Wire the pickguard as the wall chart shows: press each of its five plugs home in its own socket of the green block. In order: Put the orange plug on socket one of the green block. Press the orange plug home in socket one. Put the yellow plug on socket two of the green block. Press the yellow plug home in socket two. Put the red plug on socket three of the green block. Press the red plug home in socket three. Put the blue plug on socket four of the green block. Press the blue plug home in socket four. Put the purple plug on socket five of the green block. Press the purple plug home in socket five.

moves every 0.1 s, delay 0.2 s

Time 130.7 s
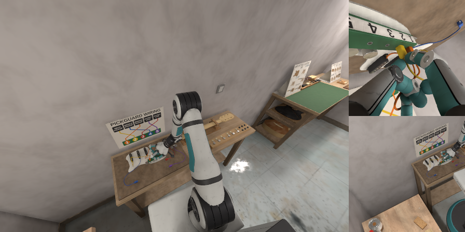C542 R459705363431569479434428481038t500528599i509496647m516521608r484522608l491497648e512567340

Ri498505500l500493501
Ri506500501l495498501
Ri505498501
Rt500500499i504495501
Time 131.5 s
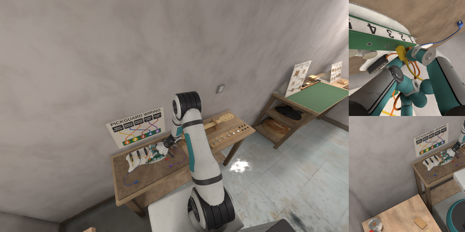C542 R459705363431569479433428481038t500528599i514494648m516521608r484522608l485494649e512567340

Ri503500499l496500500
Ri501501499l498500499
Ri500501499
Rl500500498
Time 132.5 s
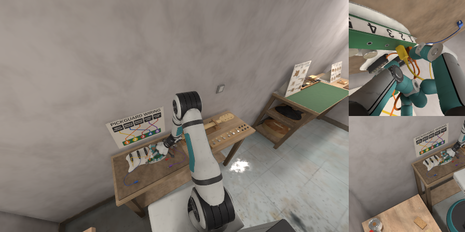C542 R459705363431569479433428481038t500528599i519494647m516521608r484522608l481493647e512567340

R524480503496510499500
R521482501489515496500
R516487499482520494500
R512492496478522493500
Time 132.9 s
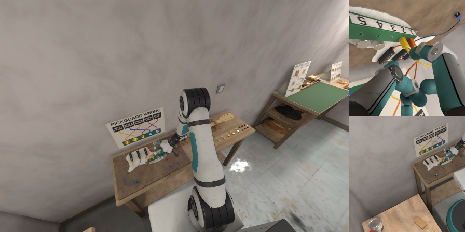C542 R468698365430570486430429493038t500528601i519494647m516521608r484522608l481493647e518561336

R509494494477523492500
R508496493477523492500
R508497494477522492500
R508499496477523492500
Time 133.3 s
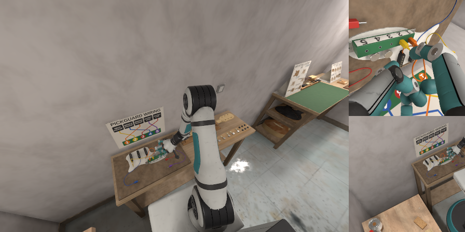C542 R473694363433573486429442540038t500528600i519494647m516521608r484522608l481493647e521556332

R509500499478524491500
R509500500478524491500
R509500501479524491500
R508501502479524491500
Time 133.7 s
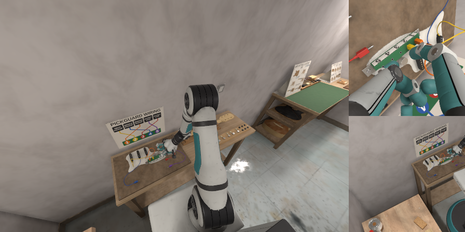C542 R476694362437576484446472579038t500528600i519494647m516521608r484522608l481493647e522554331

R508501502480525491500
R508502502480526491500
R508502502480526490500
R508502503481525490500
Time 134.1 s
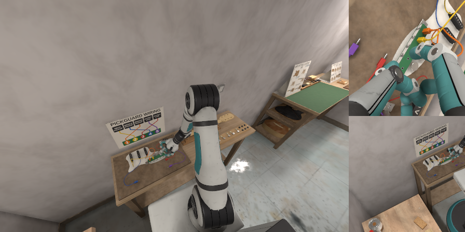C542 R480695363441578482479506598038t500528600i519494647m516521608r484522608l481493647e523554330

R508501504482526491500
R508502504482526490500
R508503503482526490500
R509504503482527490500
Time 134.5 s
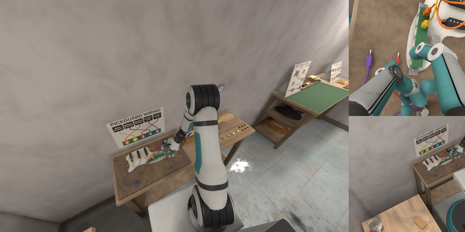C542 R483696365445581482521535591038t500528600i519494647m516521608r484522608l481493647e523554331

R509505504483527490500
R509507504484525491500
R509510504485523492500
R508512503488518493500
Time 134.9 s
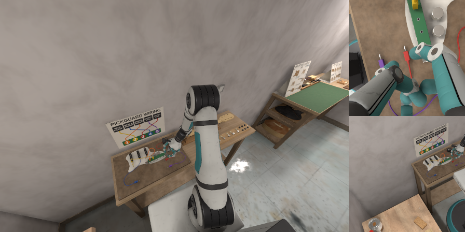C542 R487699367450584480559550563038t500528601i519494647m516521608r484522608l481493647e524555332

R506513502492511495500
R504513501496505498500
R502512500498502500500
R501507500
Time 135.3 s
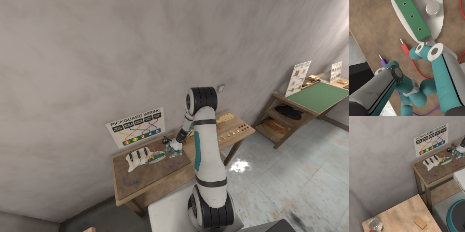C542 R490705368452585478576553539038t500528600i519494647m516521608r484522608l481493647e524559336

hold
hold
hold
hold
R498501497500503500500
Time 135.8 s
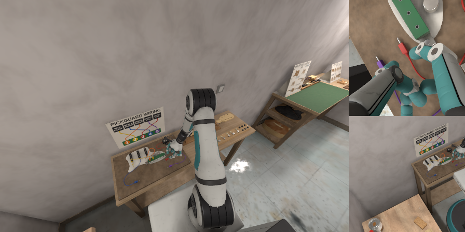C542 R490708368452585477576553537038t500528601i519494647m516521608r484522608l481493647e525562339

R497502494500507500500
R497503493500511499500
R497504494500514500500
R497505495500515500500
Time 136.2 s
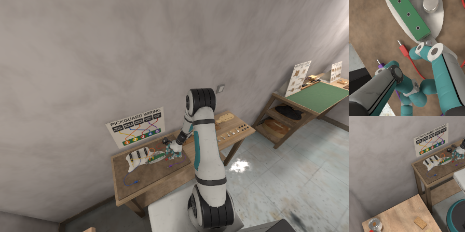C542 R489708367451585481579553532038t500528600i519494647m516521608r484522608l481493647e524562338

R498506495500514500500
R498509495500510500500
R498511495500505500500
R498510497500502500500
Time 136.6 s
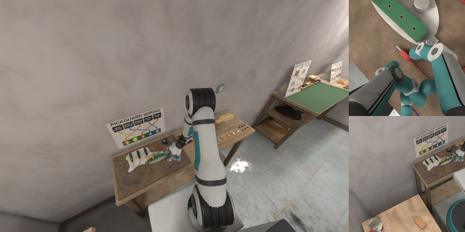C542 R488711365448585491584553514038t500528601i519494647m516521608r484522608l481493647e524561338

R499508498
R501506498
R501504499
hold
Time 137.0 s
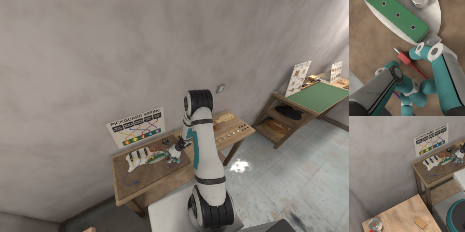C542 R487716364448585493584553511038t500528600i519494647m516521608r484522608l481493647e523564340

hold
hold
Ri493503500l507503500
hold
Ri493502500l507503500
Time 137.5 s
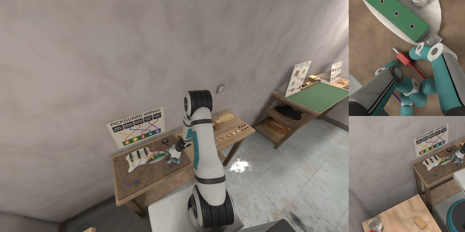C542 R487717364448585493584553511038t500528601i519494647m516521608r484522608l481493647e523565341

Ri493502499l508502499
Ri493503499l508502499
Ri493503499
Ri493503499l507503499
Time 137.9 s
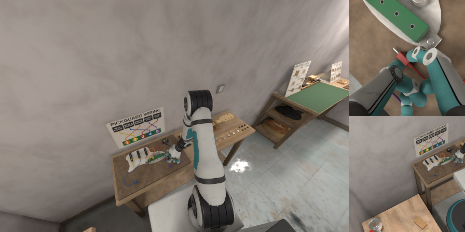C542 R487717364448585493584553511038t500528600i513496648m516521608r484522608l487496647e523565341

Ri491504497l509503497
Ri488505494l511504495
Ri485505491l515505491
Ri486505492
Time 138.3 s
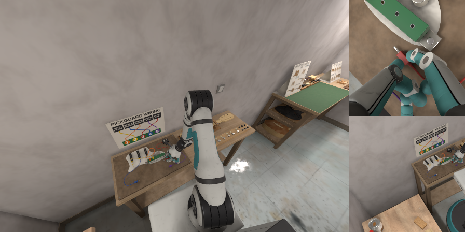C542 R487716364447585493584553512038t500528600i511496650m516521608r484522608l489496650e523565341

Ri487504492l514504492
Rl514503492
R501500499
R501498499
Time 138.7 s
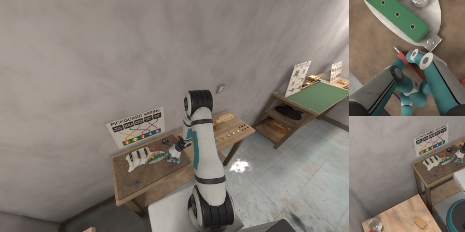C542 R487716364447585493584553512038t500528600i511497649m516521608r484522608l489497649e523565341

R500494499
R500490499
R501487499500501500500i493496497l505499496
R501485499i491493495l505498496
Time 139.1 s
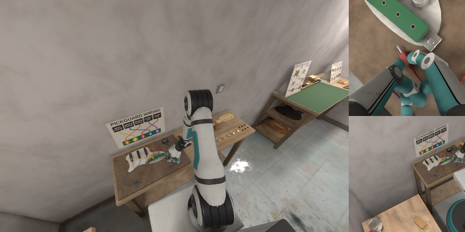C542 R487715364448585493584553511038t500528600i511500648m516521608r484522608l489498649e523564340

R500486500i489491495l507498496
R500489500i487493493l512500493
R501493499i486497493l516503491
Ri485503492l516504491
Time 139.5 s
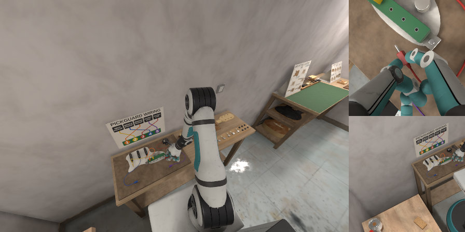C542 R487709364448585493584553511038t500528600i510495647m516521608r484522608l487495649e523559336

hold
hold
hold
R500494499502498501500
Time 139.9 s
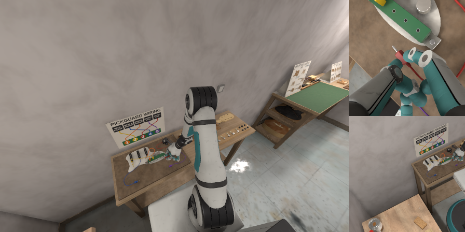C542 R487708364448585493584553511038t500528600i509493647m516521608r484522608l487495649e523558335

R500489498505495502500
R501488497509489503500
R500490496512483505500
R499492496515478507500
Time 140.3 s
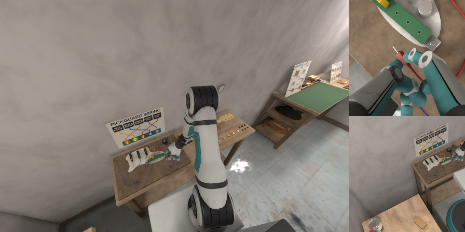C542 R487705364447584494583553516038t500528601i508494647m516521608r484522608l486496649e524557333

R500494496518475508500
R500495495519475508500
R499495495520475508500
R499496495521475508500
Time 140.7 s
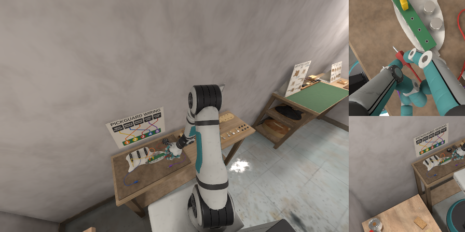C542 R486702363441580495567552552038t500528600i508494647m516521608r484522608l486496649e526555332

R499497495522475508500
R499497496523476508500
R499497496524477508500
R499497496524477508500
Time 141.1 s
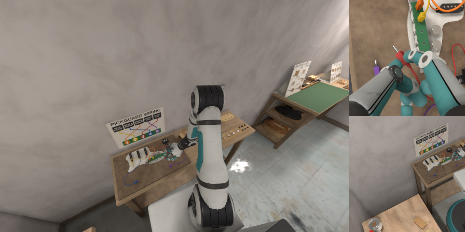C542 R485700361433574496534535587038t500528601i508494647m516521608r484522608l486496649e528556333

R499498496524478507500
R498499496525479507500
R498499495526479507500
R498499496527480507500
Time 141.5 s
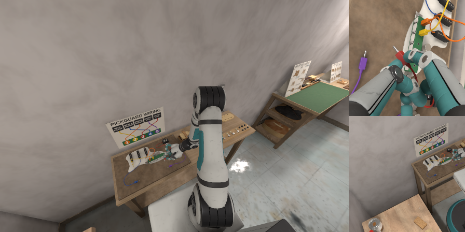C542 R484699359426568498499502600038t500528600i508494647m516521608r484522608l486496649e530558335

R497499496527481507500
R497499496528482506500
R496499496529482506500
R495499497529483505500
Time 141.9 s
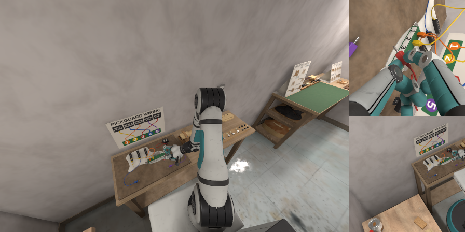C542 R482699358420560500471461587038t500528600i508494647m516521608r484522608l486496649e532561338

R494500498528483505500
R490502499527483504500
R485503502525484504500
R479505508517487503500
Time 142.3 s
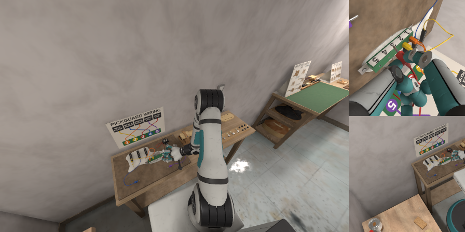C542 R480699357415553503456427552038t500528600i508494647m516521608r484522608l486496649e533565341

R476506515510491501500
R480505515506494500500
R487504513504496500500
R492502509502498500500
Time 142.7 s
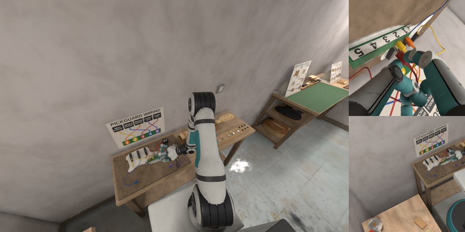C542 R471701361413549500452415521038t500528600i508494647m516521608r484522608l486496649e526570344

R495501507502499501500
R497500504
hold
R501499499
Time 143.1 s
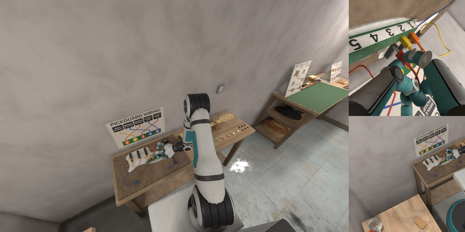C542 R466702366413549498451414514038t500528600i508494647m516521608r484522608l486496649e523572346

hold
hold
R501499499500499500500
R501500498501499500500
R501501498502498500500
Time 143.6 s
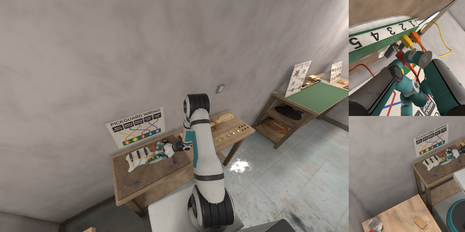C542 R466703366413549498451414514038t500528600i508494647m516521608r484522608l486496649e523572346

R501502497502498500500
R501502498
R501502499
R501503500
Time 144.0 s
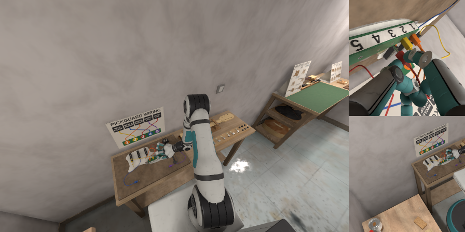C542 R466703365413549497451414511038t500528600i508494647m516521608r484522608l486496649e523573346

hold
hold
hold
hold
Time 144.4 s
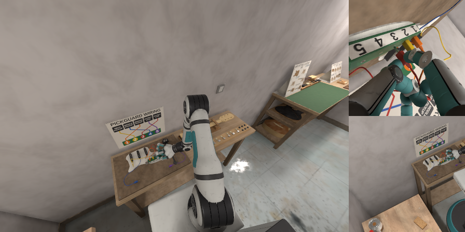C542 R466705365413549497451414511038t500528600i508494647m516521608r484522608l486496649e523574347

R500501500
R500502500
R500502499
R500503499
R500503499
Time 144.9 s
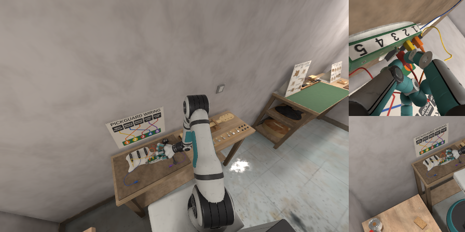C542 R466705366413549497451414511038t500528600i508495647m516521608r484522608l486496649e523575347

R500503499
R500503499
hold
R500502499
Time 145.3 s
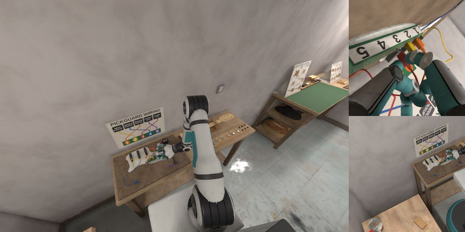C542 R466706366413549497451413511038t500528600i508497647m516521608r484522608l487498648e523576348

R500502499i499500500
Ri499500499
Ri497499498
R500501498i490498495
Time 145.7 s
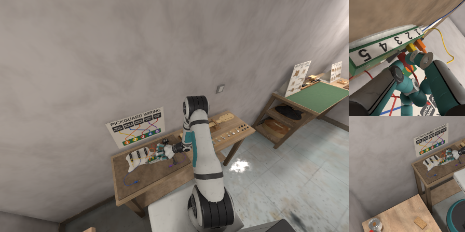C542 R466707366413549497451413511038t500528601i509498647m516521608r484522608l487498648e523576349

Ri484497493
R500500498i482495491
hold
hold
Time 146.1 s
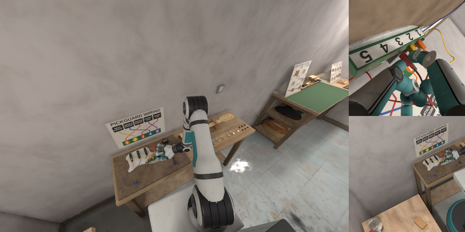C542 R466707366413549497451413511038t500528600i513499649m516521608r484522608l491498646e523577349

hold
Ri492500497
Ri498499499l495498500
Ri499499499l493498501
